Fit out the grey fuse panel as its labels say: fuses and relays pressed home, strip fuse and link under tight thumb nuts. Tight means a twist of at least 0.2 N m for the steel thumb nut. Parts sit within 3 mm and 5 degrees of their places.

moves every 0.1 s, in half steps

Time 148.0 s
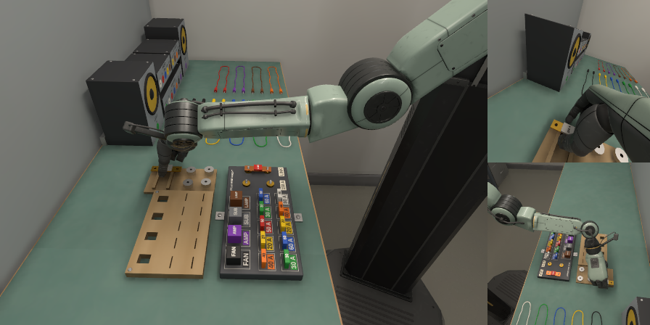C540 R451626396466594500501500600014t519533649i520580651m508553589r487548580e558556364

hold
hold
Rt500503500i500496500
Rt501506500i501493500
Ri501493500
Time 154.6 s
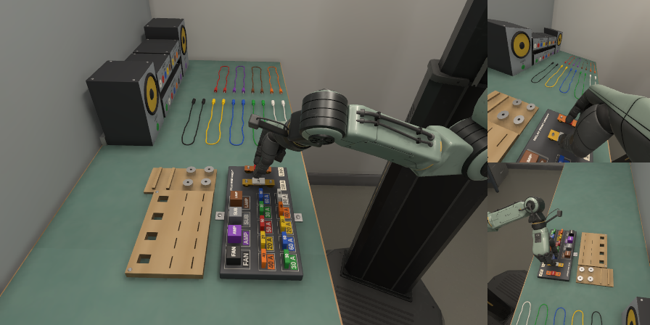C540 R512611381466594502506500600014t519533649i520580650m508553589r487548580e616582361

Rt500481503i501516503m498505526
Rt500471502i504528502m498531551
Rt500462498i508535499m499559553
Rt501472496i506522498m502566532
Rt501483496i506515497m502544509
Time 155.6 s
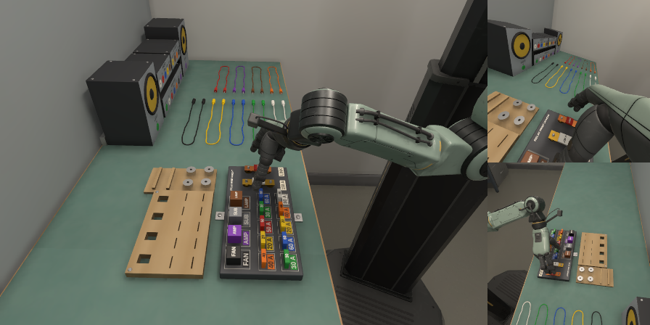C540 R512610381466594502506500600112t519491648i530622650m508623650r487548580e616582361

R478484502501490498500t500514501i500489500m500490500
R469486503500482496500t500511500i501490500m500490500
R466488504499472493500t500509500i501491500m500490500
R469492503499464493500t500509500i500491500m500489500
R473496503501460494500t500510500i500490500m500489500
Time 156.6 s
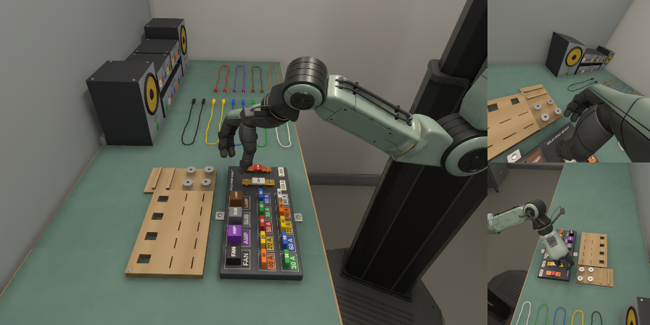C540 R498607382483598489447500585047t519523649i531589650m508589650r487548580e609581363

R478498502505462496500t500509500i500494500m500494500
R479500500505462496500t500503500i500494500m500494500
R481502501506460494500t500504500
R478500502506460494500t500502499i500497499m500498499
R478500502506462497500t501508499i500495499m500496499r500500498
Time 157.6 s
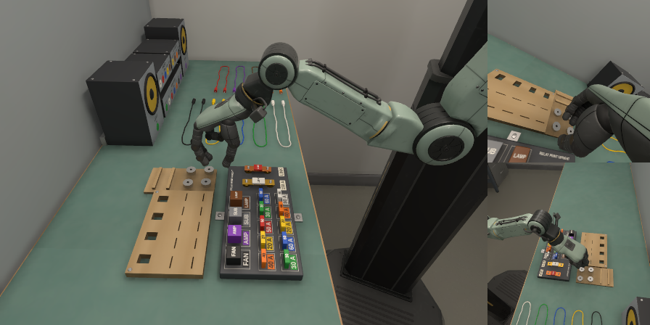C540 R487608383499600495403500525029t520532649i531581650m508580650r487548580e599578368

R472508500507462499500
R472510500507464499500
R477518501504474500500
R484524500502488501500
R493536501502496501500
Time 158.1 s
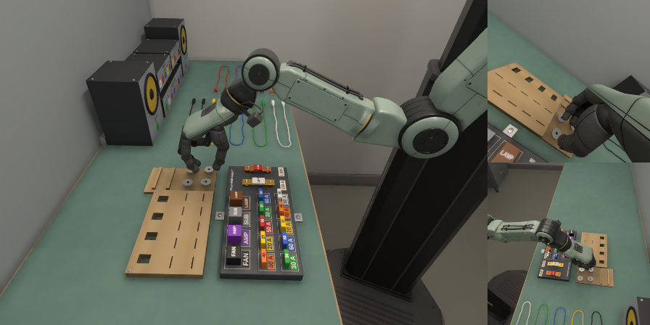C540 R480613383500600500400500502029t519532649i531581650m508580650r487548580e592576370

R498544499
R500542500
R500530500
R500516500
hold
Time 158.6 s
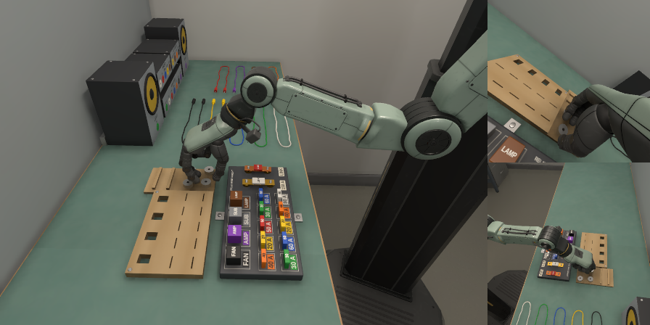C540 R480622383500600500400500501029t519532649i531581650m508580650r487548580e594576370

hold
hold
R503508499
R503518499
R500522500
R500518500t500503500i500499500m500498500
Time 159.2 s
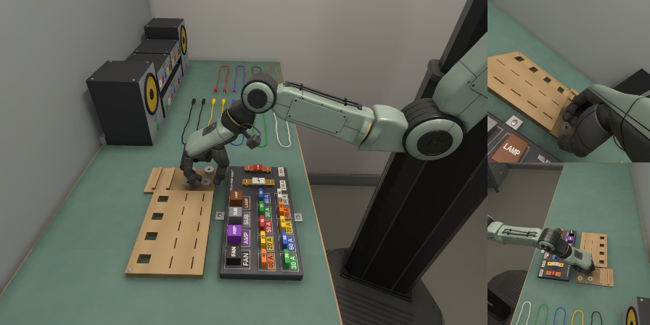C540 R480625383500600500400500501029t519532649i531581650m508580650r487548580e594577369

R500510500t500506500i500495500m500495500
Rm500495500
Rt500505500i500495500m500495500
Rt500500499i500495500m500499500
Rt500504499i500499500m500498499
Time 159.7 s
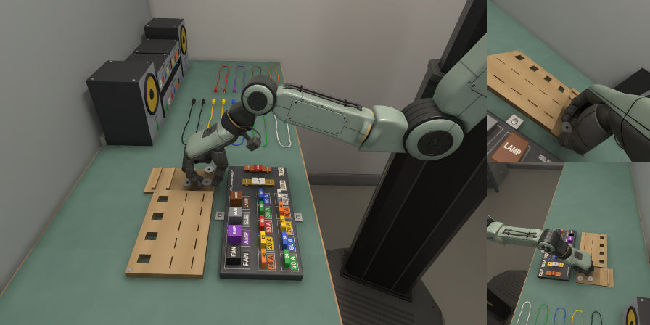C540 R480626383500600500400500502020t519536649i531575650m508575650r487548580e594577369

Rt501510497i499498499m500497498r500500497
Rt501513497i499497498m500496498r500500496
R500498500t501509498
R500484500t500508498i499495499r500500496
R504468500500498500500t500508498
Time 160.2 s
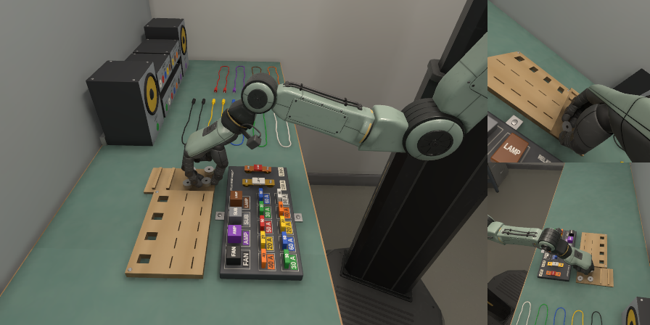C540 R481624383500600500400500501018t520538648i531576650m508575650r487548575e594577369

R522452498500482500500t500509498m500495499r500500497
R540446498500464500500r500501497
R552456497498452499500t501510497r500501497
R559472497498446499500t501512497i499494498m499494498r500501497
R564486497498444499500m499494497r500501497
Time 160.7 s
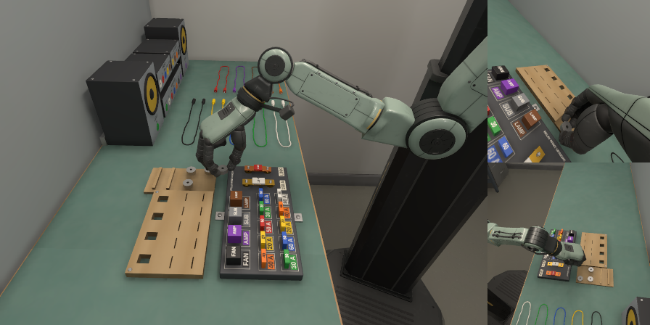C540 R493613382499600500407499464017t520539649i531576650m508575650r487550570e598578372

R566494496499446497500
R562504496499456497500r500501498
R552514497498466499500m500495498r500502499
R533522498498480499500
R514524499
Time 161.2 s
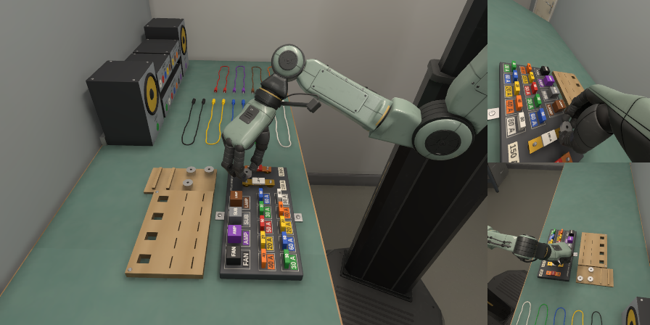C540 R506616381499600500423499437017t520538649i531575650m508574649r487552568e603579373

R503514499501500498500
R500504500
R500500500
hold
hold
R500504500
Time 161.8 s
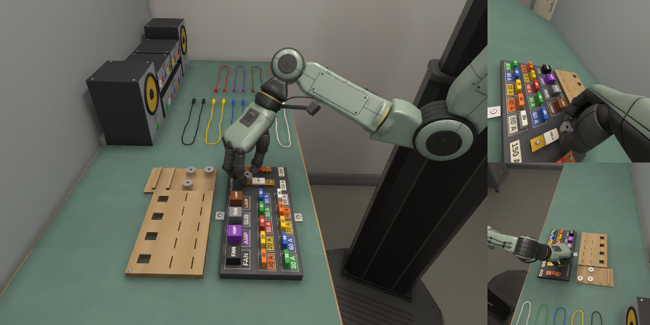C540 R506617381500600500422500437017t520538649i531575650m508574649r487552568e604579372

R498510499
R498510499t500512496
R500508500500504500500
R500506500500528500500
R501504498500552500500
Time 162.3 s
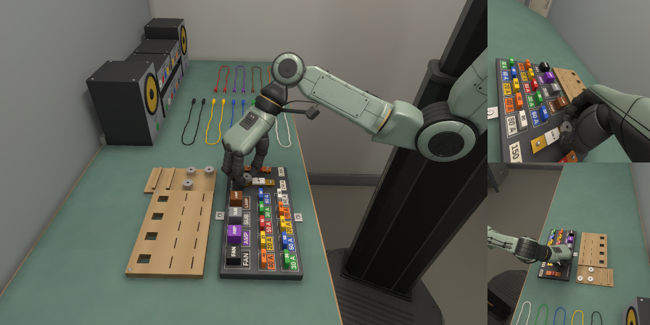C540 R506619381500600500417500444017t519538648i531575650m508574649r487552568e606580371

R501504498500562500500
R501504498500564500500
R500504500500566500500
R501502498502564501500t509512498m500496499
R502502497502562501500
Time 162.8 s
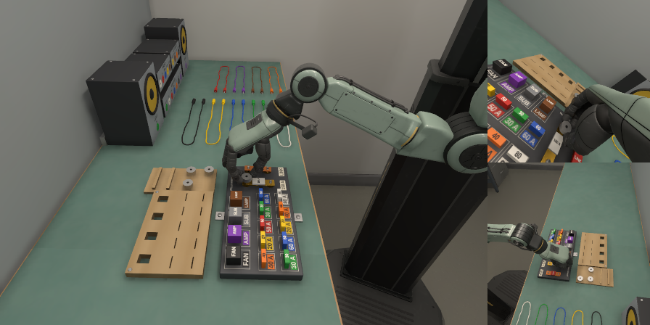C540 R506619382500600500400500500014t511541647i531575650m508572649r487552568e617582365

R501500494500562500500t514510498i499493498
R501500494500562500500
R500498491500562500500t517509499i498491498m500497499
R500496488500564500500
R497494489499556502500i498489497
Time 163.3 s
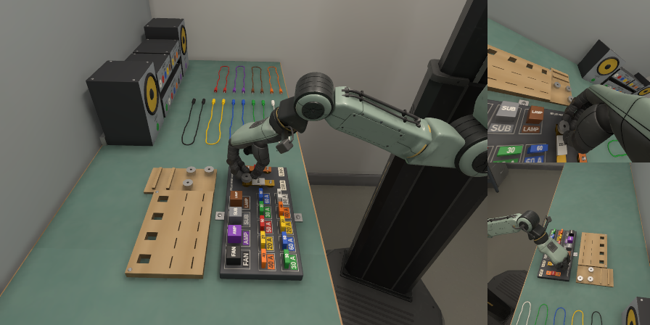C540 R507619382501600500416500555011t514543647i530577650m508568648r487552568e617582363

R494496490499532502500
hold
hold
R493500492
R493504492t510511497i499490497m500498499
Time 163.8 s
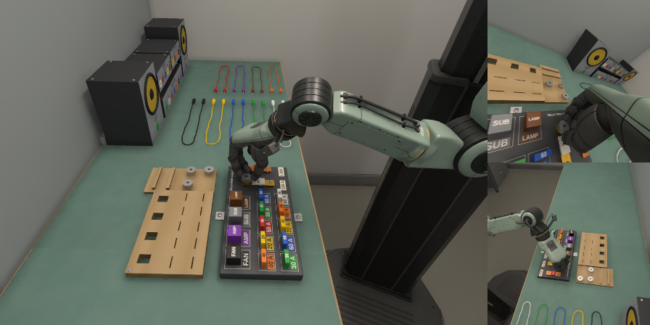C540 R507619382500600500425500566011t515542648i531576650m508568648r487552568e616582363

Rt504504499i499497499m500499500
Rt500499500i500501500m500501500
hold
Rt501499500i500501500m500502500
Rt502499500i500501500m500502500
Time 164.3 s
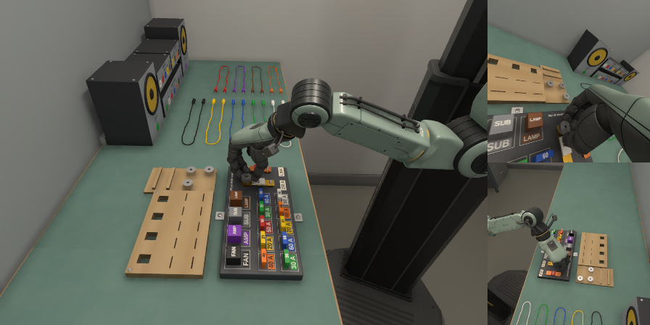C540 R506619382500600500425500566015t512540648i531578650m507569648r487552568e616582363

R497502494t503497500i500503500m500504500
Rt505493501i500504500m500507501r500498503
Rt507493501i500502500m501509502r500497507
Rt506494501m501508502r500497508
R500498500500496500500t505496500i500498499r500499507
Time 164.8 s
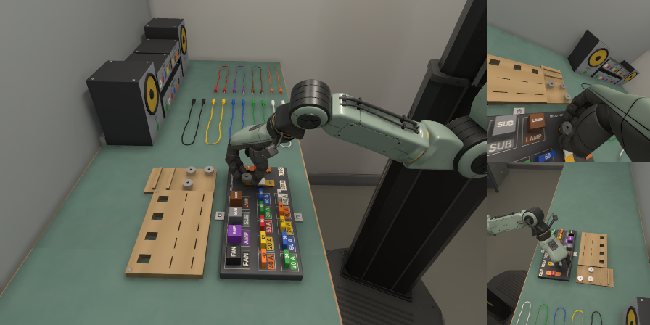C540 R506619381500600500424500566029t519532649i530581650m508580649r487549574e615582363

R499490502500474500500t502499500m500500501r500499505
R499482502500450500500t499501500m500498500
R499482502500438500500t498505500i500497500m500497500r500500502
R499488502500438500500i500496500m500495499
R499492502499438502500t499505500m500496500
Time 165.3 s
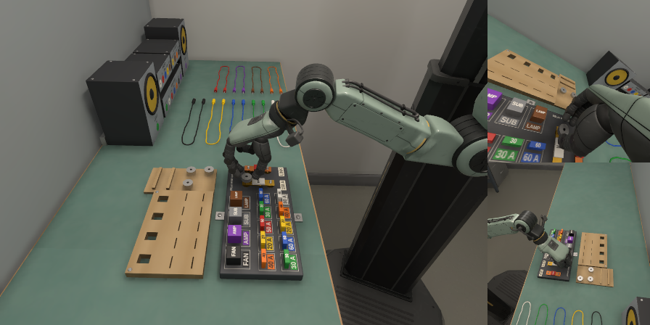C540 R506616381501600500404501528024t520534649i530577650m508578650r487548579e617582364

R500494500499438502500t500504499i500499500m500497499
R500500500500436500500t502518495i499493498m499492497r500500497
R500504500500436500500t501500500i500501500m500499500r500500501
R501506503498438499500t501511497i499495499m500495499r500500499
R494510515498460499500t499492502i501504501m500503501r500500502
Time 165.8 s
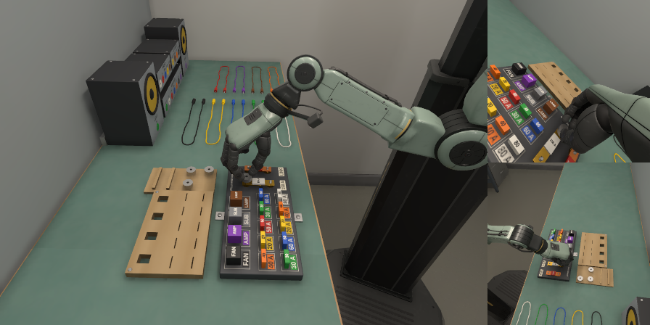C540 R506616381500600500405500469010t521544647i530574649m508572649r487548579e611581368

R488516525t500507498i500496499m500496499r500500499
R481512501500498500500t499492502i501502501m500504501r500500501
R481512469t496490503m500503501
R507512451t497491502
R543514453t502496502
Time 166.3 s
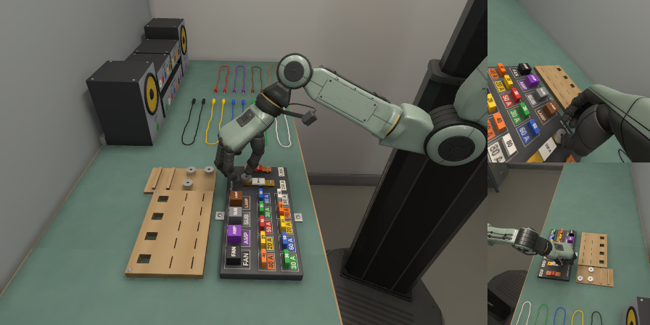C540 R503617379500600500407500462020t513535648i531574650m508574649r487549580e608580369

R550514494t507499501
R533512544t507498501
R489502568t502503499
R457506561m499488497
R456508512m500489497
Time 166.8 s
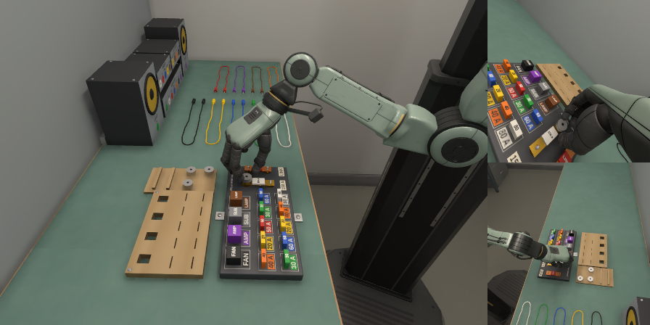C540 R505617385499600499408499462022t520536649i532579651m508576650r487549580e608580370

R477506455t499501500i498494499m500498500
R517500434i500499500
R550500443t505505500m500502501
R548502488t512510499
R524502543t505506499
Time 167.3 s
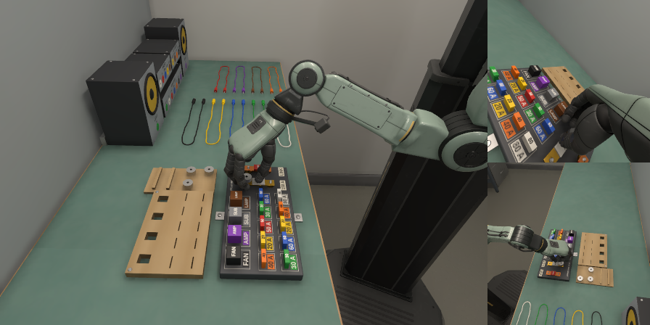C540 R509618376499600500407499462020t519537649i531574650m509578651r487549580e614582367

R485504567t501501500
R455504564t499499500m498488496
R457502515m499489496
R479500456i498494498m500498499
R517500434i499499499m500501500
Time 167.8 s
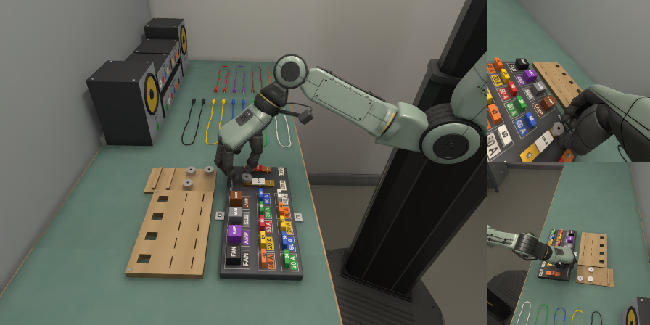C540 R502618382500600500407500462020t514534649i531574650m508573649r487549580e607580370

R549500442t506504500m500502501
R547502490t513510500i500501501
R524502548t505506500
R484502569t500501500
R455504564m499487497
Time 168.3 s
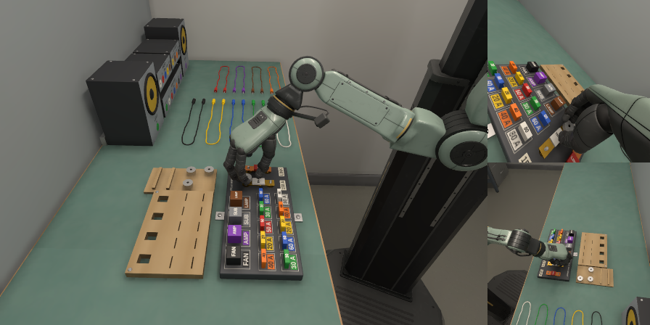C540 R507618382499600499408499462023t521539649i532580651m508582652r487549580e612581369

R457504515m500489497
R476500457i499494498m500498499
R517498434i500499499m500501500
R550500443
R548502488t513510499
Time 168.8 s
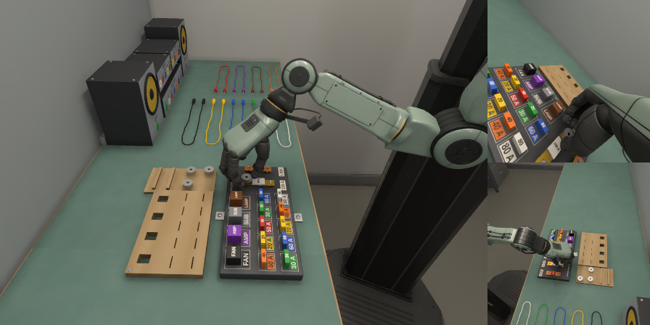C540 R505618378500600500407500462025t512530649i531574650m508574650r487549580e613581367

R523502545
R486502566t501501500
R458504562t499499500m498488496
R467502539m499488496
R487500515i498493499m500497499
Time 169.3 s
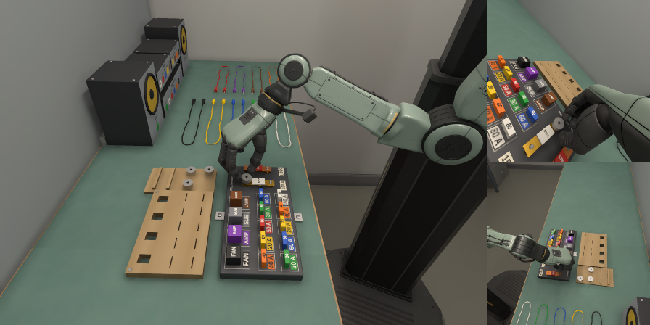C540 R504619386500600499407500462018t520538648i531576650m508574649r487549580e607580371

Ri500498500m500501500
Rm500502501
R499500497i500501500
R491500474i500501500
R488500447
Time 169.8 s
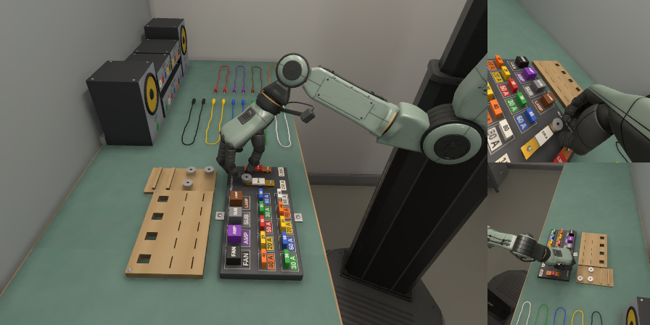C540 R503619385500600500407500463018t520537648i531574650m508574650r487549580e607580370

R515500442
R546502448t506506500
R547504490t511511500
R524502543t505506500
R484502569t501501500
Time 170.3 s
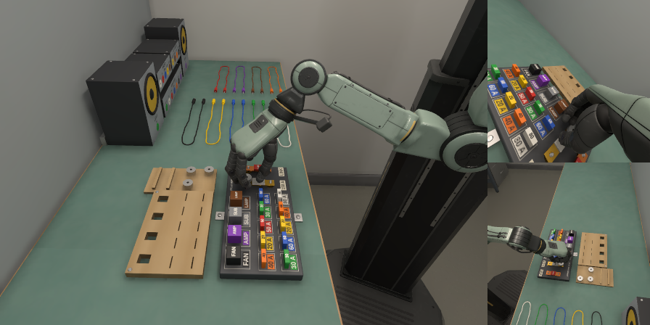C540 R509618379499600500408499462022t521539649i531575650m509585653r487549580e614582367

R455504564t499499500m499488496
R457502515m499489496
R478500458t499499500i499494499m500498500
R517498434i500498500m500501501
R549500442
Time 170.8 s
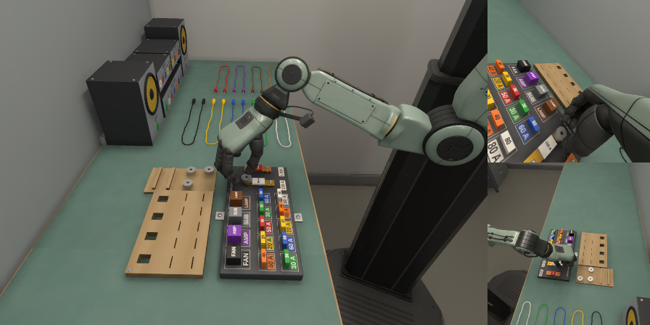C540 R502619381500600500407500463023t510532649i531574650m508573649r487549580e609581369

R547502490t513510499i500501500
R524502548t505506499
R484502569t501501500
R455502564t499499500m498487496
R457502515i498495499m499488496
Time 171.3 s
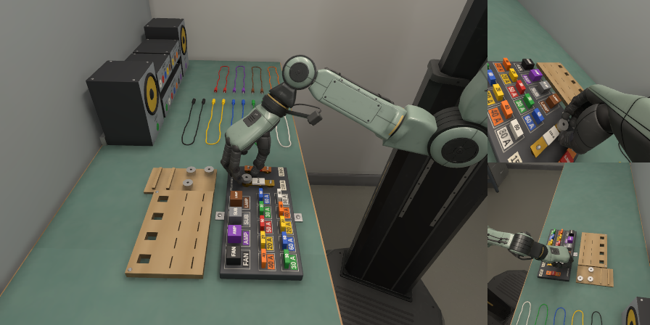C540 R505619385500600500408499462020t521538649i532580651m508576650r487549580e609580370

R476500457i498493499m500498499
R514498434t499500500i500498500m500501500
R548500444
R547502490t512511500i500501500m500502501
R525502546i500501500
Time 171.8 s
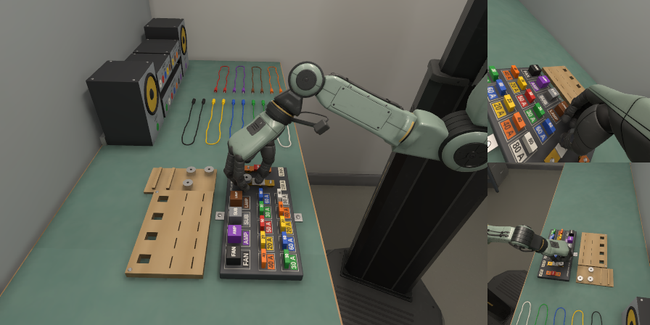C540 R509619376499600500407500462020t519537649i531574650m508577650r487549580e614582367

R487502568t501501500m500497499
R455504564t499499500m499488497
R456502517m499488496
R475500458i499493498m500498499
R516498435i500498500m500501500
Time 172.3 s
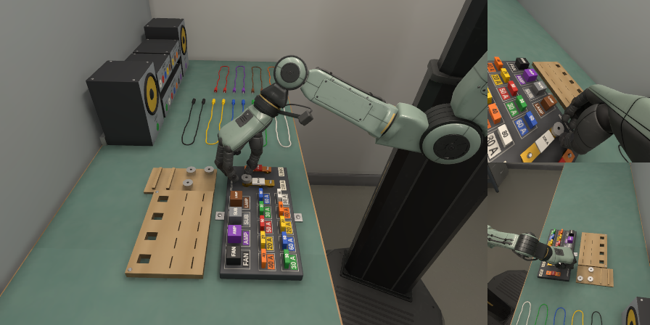C540 R501619382500600500407500462021t514533649i531575650m508573649r487549580e607580370

R549500442t506505499i499500500
R547502490t512511499i500501500
R524502548t506507499
R484502569t501502500
R455504564t499499500m499488497
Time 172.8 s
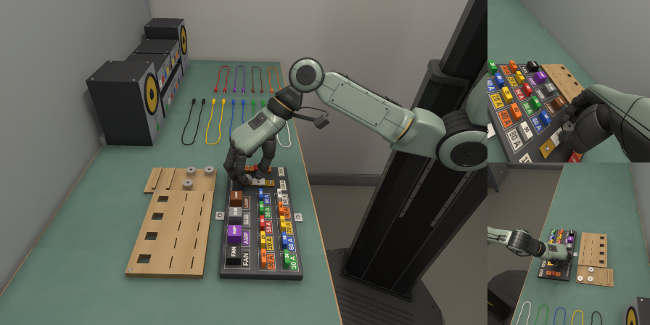C540 R507619382499600499408499462022t522540648i532578650m509583652r487549580e612581368

R457502515m499489497
R478500458t498498500i498494499m500498499
R516498435t499499500i500499500m500501500
R548500444
R547502490t512510500
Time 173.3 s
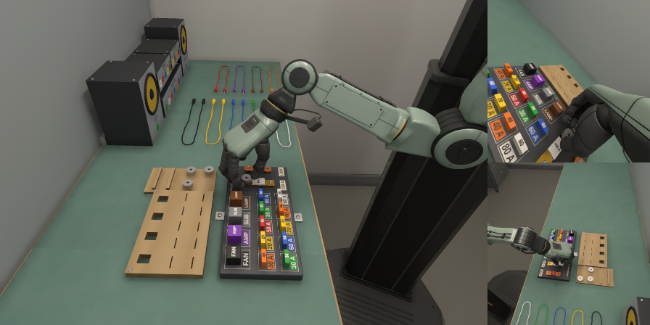C540 R505619378500600500407500462025t513530649i531574650m508574649r487549580e613581367

R524502548
R484502569t501501500
R455506564t499500500m498489497
R457506515m499489497
R477504459i498495499m500498500
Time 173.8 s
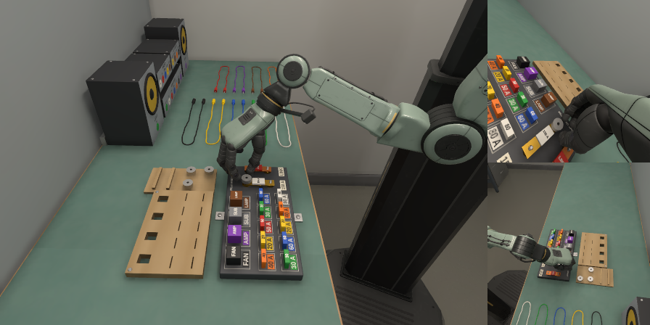C540 R503619385500600499407500462018t520538649i531576650m508574649r487549580e607580370

R515498437
R548498444m500502501
R547502490t512510499
R526504544t509508499
R487504564t504503499i500501500
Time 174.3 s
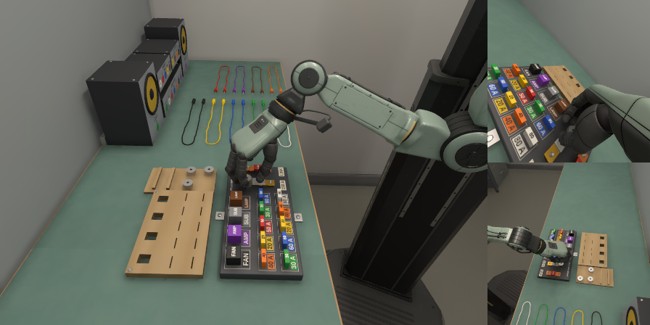C540 R509618379499600500408499462022t521539648i530574650m509585653r487549580e614582367

R459506560t499499500m499488497
R466504540m499488496
R487504518i499495500m500497499
R498498503i500498500m500501500
hold
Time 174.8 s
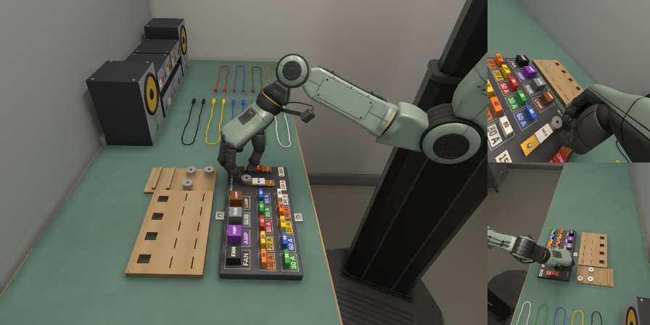C540 R503619387500600500407500462017t520538648i530574650m508573649r487549580e607580371

hold
hold
R490502474
R489500443
R517500438
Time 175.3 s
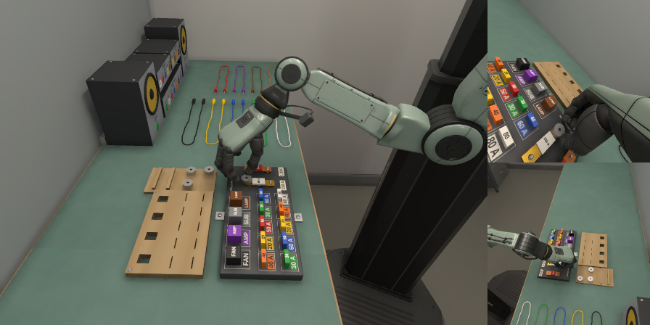C540 R502619382500600500407500463023t513533649i531574650m508574650r487549580e607580370

R547502449
R550508494t514508500
R524504548
R483502571t502501500
R454506561t499499500m498488497
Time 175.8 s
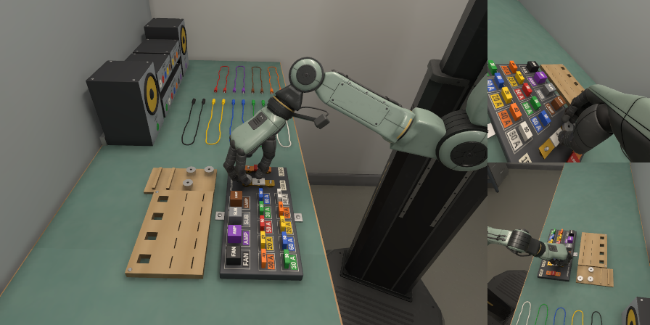C540 R508618382499600499408499461021t522539648i532575650m509582652r487549580e612581369

R456508512t498499500i499500500m499489497
R478512458m500498500
R516502435m500501500
R549500445
R550502494t513510500
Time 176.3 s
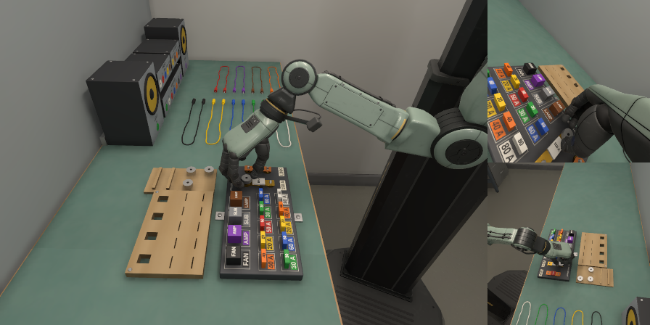C540 R505619378500600500407500462025t511530649i531575650m508574650r487549580e613581367

R521502549t508507499
R481504570t502502500
R453508563t499499500m498490498
R458510509t497498500m499493498
R479512456m500499500
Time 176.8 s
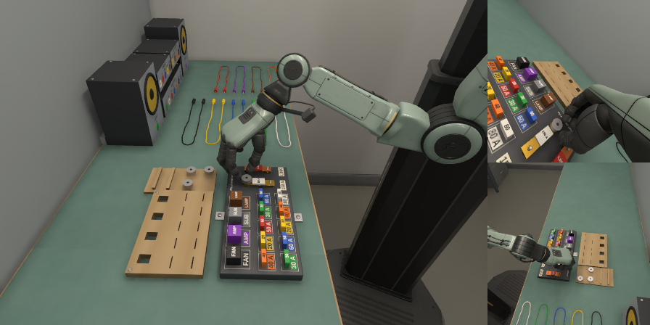C540 R503619385500600499407499462017t520538648i531574650m508574649r487549580e607580371

R512502447t499499500
R540500465500498500500t506502500i500503500m501504501
R532498493498484499500t514501500i500505500m500505500
R504496518500468500500t510501500i500504500
R490498522500462500500t503499500m500502500
